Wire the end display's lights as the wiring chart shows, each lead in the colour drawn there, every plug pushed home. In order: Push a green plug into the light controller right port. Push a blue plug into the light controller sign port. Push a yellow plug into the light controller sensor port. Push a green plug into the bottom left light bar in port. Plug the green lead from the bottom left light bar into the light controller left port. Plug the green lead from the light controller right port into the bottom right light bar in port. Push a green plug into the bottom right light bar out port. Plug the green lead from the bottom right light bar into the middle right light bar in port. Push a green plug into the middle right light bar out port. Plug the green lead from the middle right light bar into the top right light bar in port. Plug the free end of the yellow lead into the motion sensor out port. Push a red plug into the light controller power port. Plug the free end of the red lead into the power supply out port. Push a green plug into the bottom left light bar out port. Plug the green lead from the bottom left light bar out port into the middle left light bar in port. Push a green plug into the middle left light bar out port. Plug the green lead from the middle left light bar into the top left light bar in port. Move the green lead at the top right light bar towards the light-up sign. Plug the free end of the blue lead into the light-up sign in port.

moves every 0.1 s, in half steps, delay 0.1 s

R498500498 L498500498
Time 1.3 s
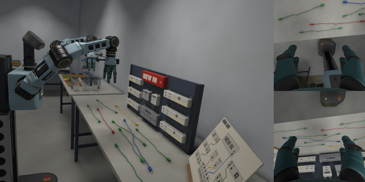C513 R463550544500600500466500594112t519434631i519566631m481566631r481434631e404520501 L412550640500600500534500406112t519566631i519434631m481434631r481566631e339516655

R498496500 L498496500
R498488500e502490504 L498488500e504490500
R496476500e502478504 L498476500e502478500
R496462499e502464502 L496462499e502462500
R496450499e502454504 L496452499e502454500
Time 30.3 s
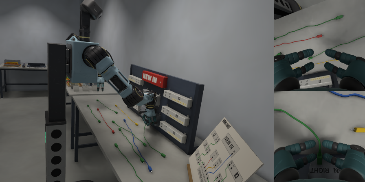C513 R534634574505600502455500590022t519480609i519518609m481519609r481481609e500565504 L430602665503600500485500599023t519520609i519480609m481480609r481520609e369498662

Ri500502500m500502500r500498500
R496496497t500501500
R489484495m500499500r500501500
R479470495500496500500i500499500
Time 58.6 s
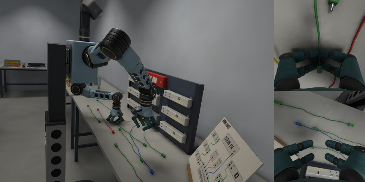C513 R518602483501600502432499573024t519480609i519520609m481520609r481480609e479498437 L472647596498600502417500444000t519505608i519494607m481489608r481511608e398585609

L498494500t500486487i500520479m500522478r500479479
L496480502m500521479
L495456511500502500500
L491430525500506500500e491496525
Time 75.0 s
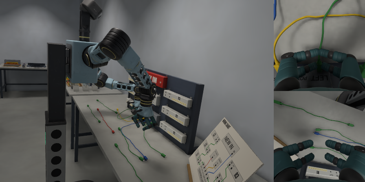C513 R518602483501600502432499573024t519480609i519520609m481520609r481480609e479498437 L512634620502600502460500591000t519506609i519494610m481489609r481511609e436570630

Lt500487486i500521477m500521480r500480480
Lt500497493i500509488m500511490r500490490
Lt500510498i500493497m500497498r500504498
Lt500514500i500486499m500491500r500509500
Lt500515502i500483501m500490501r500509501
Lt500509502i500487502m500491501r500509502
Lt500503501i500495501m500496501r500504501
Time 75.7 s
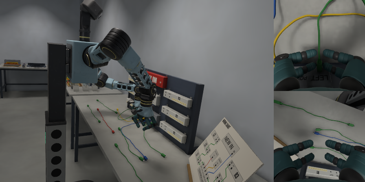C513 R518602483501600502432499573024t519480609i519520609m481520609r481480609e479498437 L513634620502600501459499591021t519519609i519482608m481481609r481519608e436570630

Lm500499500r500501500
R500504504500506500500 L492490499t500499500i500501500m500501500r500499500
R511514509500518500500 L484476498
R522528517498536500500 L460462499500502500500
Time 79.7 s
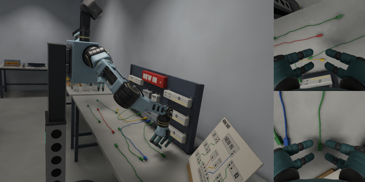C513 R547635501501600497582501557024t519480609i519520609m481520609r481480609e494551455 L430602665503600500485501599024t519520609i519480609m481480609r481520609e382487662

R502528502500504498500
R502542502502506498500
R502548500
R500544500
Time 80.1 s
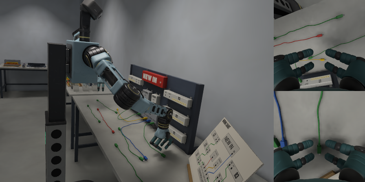C513 R547640501502600498584500555024t519480609i519520609m481520609r481480609e493554457 L430602665503600500485501599024t519520609i519480609m481480609r481520609e382487662

R498536498500502500500
R498526500
R498516498
R498508500
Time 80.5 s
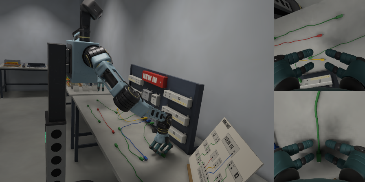C513 R547646501501600498584500554024t519480609i519520609m481520609r481480609e493557460 L430602665503600500485501599024t519520609i519480609m481480609r481520609e382487662

hold
hold
R500502498
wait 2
Rt500505500i500495500m500495500r500505500
hold
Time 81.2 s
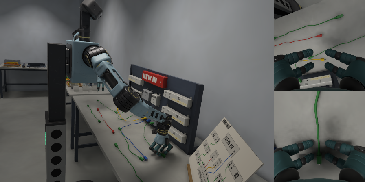C513 R547647502501600498584500554024t519480609i519520609m481520609r481480609e493557460 L430602665503600500485501599024t519520609i519480609m481480609r481520609e382487662

Rt500505500r500505500
Rt500505500i500495500m500495500r500505500
Rt500504500i500496500m500495500r500505500
Rt500504500i500496500m500495500r500505500
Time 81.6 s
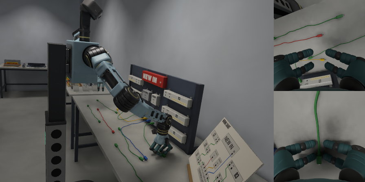C513 R547647502501600498584500554012t519487609i519515608m481514609r481486609e493557460 L430602665503600500485501599024t519520609i519480609m481480609r481520609e382487662

Rt500504501i500496501m500500501r500501500
Rt500504501i500496501m500501500r500499500
Rt500505500i500495500
Rt500505500i500495500
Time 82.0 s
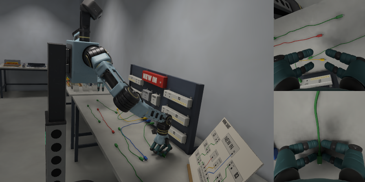C513 R547647502502600498584500554002t519492609i519510609m481514610r481487610e493557460 L430602665503600500485501599024t519520609i519480609m481480609r481520609e382487662

Rt500505500i500495500
Rt500505500i500495500
Rt500503497i500495496m500494496r500506496
Rt500509491i500485487m500484488r500516488
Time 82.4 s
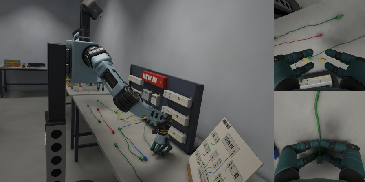C513 R547647502502600498584500554000t519495610i519509610m481514610r481486610e493557460 L430602665503600500485501599024t519520609i519480609m481480609r481520609e382487662

Rt500514485i500478477m500477479r500523479
Rt500515485i500478476m500478478r500522478
R498490500i500479478
R498476500t500514487m500479479
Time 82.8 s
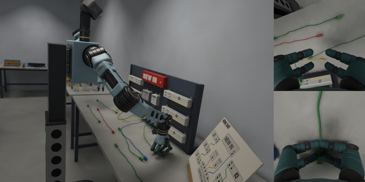C513 R547647502501600498584500554000t519496607i519506608m481511608r481489608e493557460 L430602665503600500485501599024t519520609i519480609m481480609r481520609e382487662

R495452507500492500500 L498498498
R488428520500476500500
R479422539500458500500
R469432560498442500500
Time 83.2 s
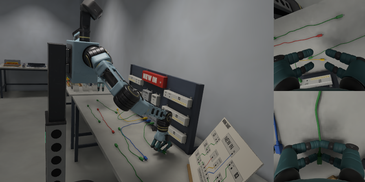C513 R546639503502600498580500560000t519496607i519506608m481511608r481489608e494553456 L430602665503600500485501599024t519520609i519480609m481480609r481520609e382487662

R463454573498432500500
R461474579498426500500
R463486579500424500500
R463492579500424500500
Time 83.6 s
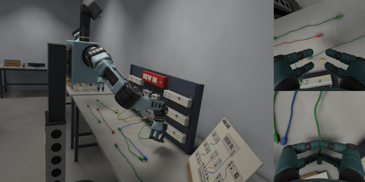C513 R541631515503600498551500586000t519496607i519506608m481511608r481489608e496553459 L430602665503600500485501599024t519520609i519480609m481480609r481520609e382487662

R467494577500426498500
R467494577502426498500
R469494578502426500500e519510542
R470494580502426500500
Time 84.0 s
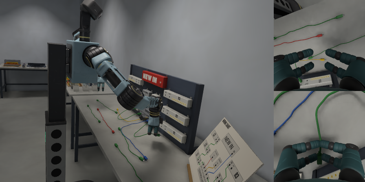C513 R535630529505600499510500600000t519496607i519506608m481511608r481489608e498556465 L430602665503600500485501599024t519520609i519480609m481480609r481520609e382486662

R482496585500426500500
R499498591500430498500
R516500583500442498500
R530500565502462498500
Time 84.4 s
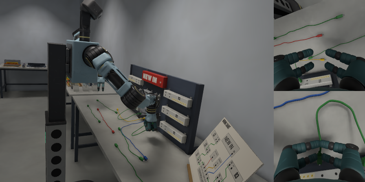C513 R534630544505600501468500595000t519496607i519506608m481511608r481489608e502558476 L430602665503600500485501599024t519520609i519480609m481480609r481520609e382486662

R529500539502480500500
R520500518
hold
hold
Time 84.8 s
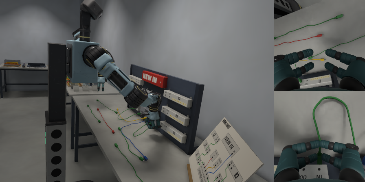C513 R538630551504600502456500590000t519496607i519506608m481511608r481489608e504558481 L430602665503600500485501599024t519520609i519480609m481480609r481520609e382486662

hold
hold
R506498499
R514498502498498500500
R517498504
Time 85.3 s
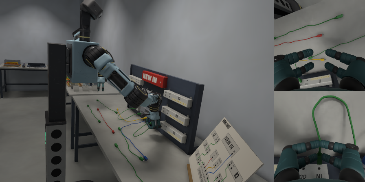C513 R539630551504600502456500590000t519496607i519506608m481511608r481489608e504558482 L430602665503600500485501599024t519520609i519480609m481480609r481520609e382486662

R517498504
R515498504
R513498504
R513500506
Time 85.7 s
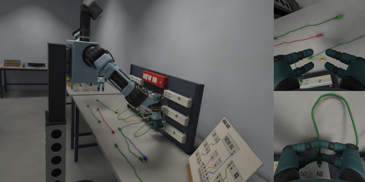C513 R542630552504600501455501589000t519496607i519506608m481511608r481489608e505558485 L430602665503600500485501599024t519520609i519480609m481480609r481520609e382486662

R513500504
R515500504
R515500506
R517500506
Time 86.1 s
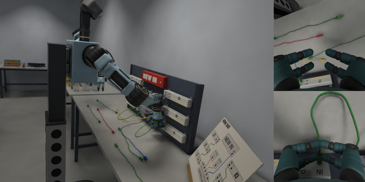C513 R543630553504600501455501589000t519496607i519506608m481511608r481489608e505558486 L430602665503600500485501599024t519520609i519480609m481480609r481520609e382486662

R517500508
R515500504
Rr500521479
R506500501
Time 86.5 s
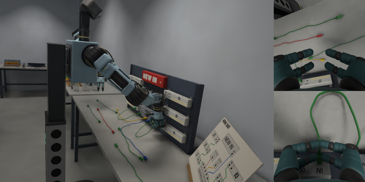C513 R544630553505600502455501589000t519496607i519506608m481511608r481489608e506558488 L430602665503600500485501599024t519520609i519480609m481480609r481520609e382487663

R502498498
R500498498
hold
hold
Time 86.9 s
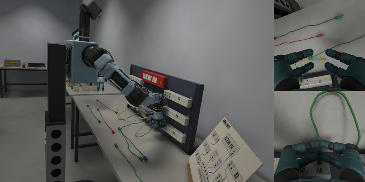C513 R544630553505600502455501589000t519496607i519506608m481511608r481489608e506558487 L430602665503600500485501599024t519520609i519480609m481480609r481520609e382487663

hold
Rt500513488m500479480
Rt500507492i500486486m500484486r500516486
Rt500495499i500501496m500497496r500503496
Rt500486502i500512501m500508501r500492501
Rt500484502i500515502m500509501r500491501
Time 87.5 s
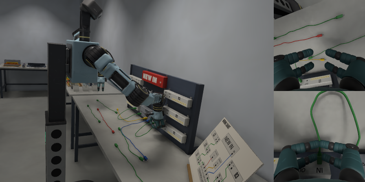C513 R544630553504600502455501589001t519491607i519508607m481513608r481487608e506558487 L430602665503600500485501599024t519520609i519480609m481480609r481520609e382486662

Rt500485502i500516502m500509501r500490501
Rt500494501i500508501m500505501r500494501
Rt500499500i500502500r500498500
R498496496t500502500i500499500m500500501
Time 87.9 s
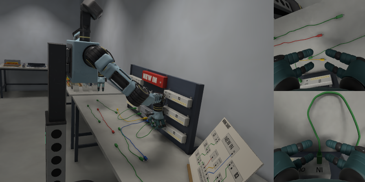C513 R545630553504600502455501589027t519478609i519522609m481521609r481479609e506558487 L430602665503600500485501599024t519520609i519480609m481480609r481520609e382486662

R491486491m500499500r500501500
R482472484500502500500
R463462460500512500500
R446462434500524500500
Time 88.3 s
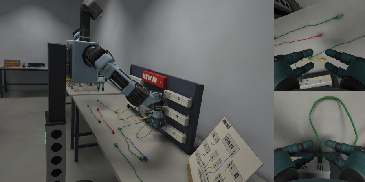C513 R542626551505600502457501590024t519480609i519520609m481520609r481480609e505557483 L430602665503600500485501599024t519520609i519480609m481480609r481520609e382486662

R434480409500538502500
R431502396500548502500
R436522393500556502500
R441532394500560502500
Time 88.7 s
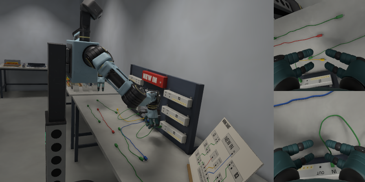C513 R531625535505600501481500598024t519480609i519520609m481520609r481480609e500555466 L430602665503600500485501599024t519520609i519480609m481480609r481520609e382486662

R449532395500562504500
R453526393499562504500
R458514390499562504500
R462506388500562502500
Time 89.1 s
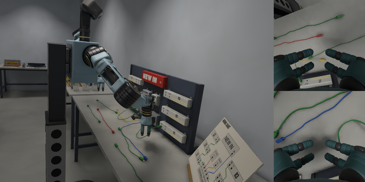C513 R523630518503600499517500599024t519480609i519520609m481520609r481480609e492549452 L430602665503600500485501599024t519520609i519480609m481480609r481520609e382487662

R465498383500560502500
R465498381500558502500
R467504381500554502500
R468516389500546502500
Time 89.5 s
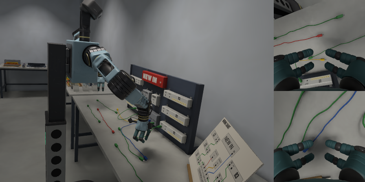C513 R517630498503600499549500587024t519480609i519520609m481520609r481480609e487534441 L430602665503600500485501599024t519520609i519480609m481480609r481520609e382487662

R475526412500532502500
R483530442500518500500
R490524471
hold
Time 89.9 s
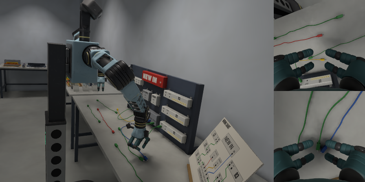C513 R514635487502600499562499579024t519480609i519520609m481520609r481480609e485528438 L430602665503600500485501599024t519520609i519480609m481480609r481520609e382487663

hold
R498500498
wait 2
R498514500
R498530500498500502500
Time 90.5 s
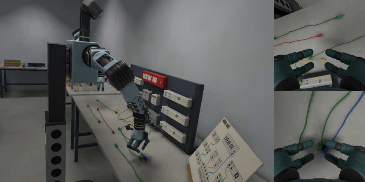C513 R514635486502600499562500579024t519480609i519520609m481520609r481480609e485528438 L430602665503600500485501599024t519520609i519480609m481480609r481520609e382487663

R498544500
R498548500
R498544500500502500500
R498536500 L498500498
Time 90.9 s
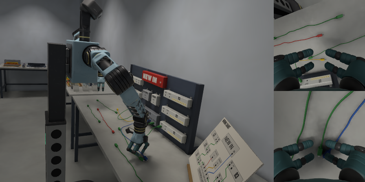C513 R514642486501600498562501579024t519480609i519520609m481520609r481480609e485535440 L430602665503600500485501599024t519520609i519480609m481480609r481520609e382487663

R498526500
R498518500
hold
hold
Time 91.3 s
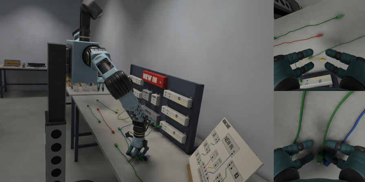C513 R514647487501600498562501578024t519480609i519520609m481520609r481480609e485538441 L430602665503600500485501599024t519520609i519480609m481480609r481520609e382487663

hold
Rt500505500i500495500m500495500r500505500
hold
Rt500505500
Rt500505500i500496500m500495500r500505500
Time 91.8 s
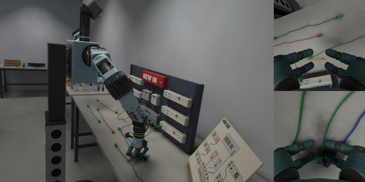C513 R514647487501600498562501578016t519484609i519517609m481516609r481483609e485538441 L430602665503600500485501599024t519520609i519480609m481480609r481520609e382487663

Rt500505500i500496500m500495500r500505500
Rt500505500i500496500m500495500
Rt500505500i500496500m500501500r500499500
Rt500505501i500496501m500501500r500499500
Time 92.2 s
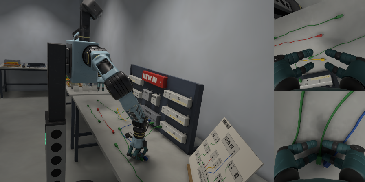C513 R514647487501600498562501578007t519490609i519513609m481513609r481487609e485538441 L430602665503600500485501599024t519520609i519480609m481480609r481520609e382487663

Rt500505501i500495501
Rt500505500i500495500
Rt500505500i500495500
Rt500506500i500494500
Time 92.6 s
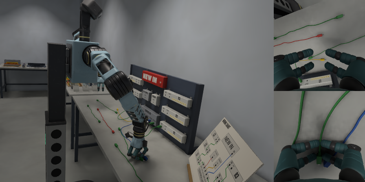C513 R514647487501600498562501578000t519494610i519509610m481514609r481486609e485538441 L430602665503600500485501599024t519520609i519480609m481480609r481520609e382487663

Rt500504497i500494496m500494497r500506497
Rt500510491i500485487m500484489r500516489
Rt500515484i500477476m500477479r500523479
Rt500515484i500477475m500478478r500523478
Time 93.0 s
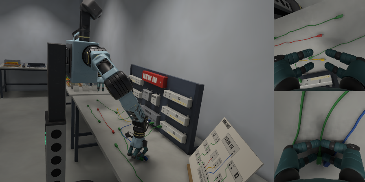C513 R514647487501600498562501578000t519497609i519508609m481511608r481488608e485538441 L430602665503600500485501599024t519520609i519480609m481480609r481520609e382487663

R498498498r500522478
R498484498
R497466494500498498500i500478477
R491436477500492498500
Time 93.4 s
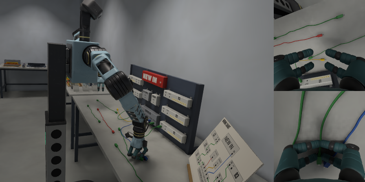C513 R514646486501600498562501578000t519497608i519507609m481511608r481489608e485536440 L430602665503600500485501599024t519520609i519480609m481480609r481520609e382487663

R482416454500484500500
R471420415500474500500
R461442380500464502500
R456468354500460502500e485382496
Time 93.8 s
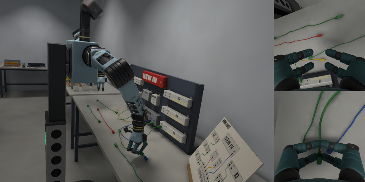C513 R511634478502600498554500584000t519497608i519507609m481511608r481489608e484516437 L430602665503600500485501599024t519520609i519480609m481480609r481520609e382487663

R459482346500462502500e488406503
R467490365500470500500
R477492398500480500500
R493494459500486500500
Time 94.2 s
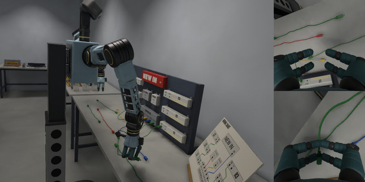C513 R504631454502600499535500594000t519497608i519507609m481511608r481489608e483503437 L430602665503600500485501599024t519520609i519480609m481480609r481520609e382487663

R510492515500488500500
R527492569498484500500
R539490604498480500500
R548490625498474498500
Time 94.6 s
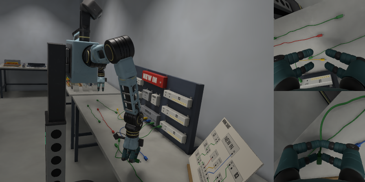C513 R506630457502600499527500596000t519497608i519507609m481511608r481489608e484505437 L430602665503600500485501599024t519520609i519480609m481480609r481520609e382487663

R550488631500470498500
R553488633502468498500
R552488631502466498500
R552490631502464498500
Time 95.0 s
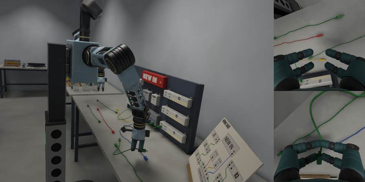C513 R515628478502600499510501599000t519497608i519507609m481511608r481489608e485518437 L430602665503600500485501599024t519520609i519480609m481480609r481520609e382487663

R552490631502464498500
R552488631502464498500
R552484629500464498500
R552480629500464498500
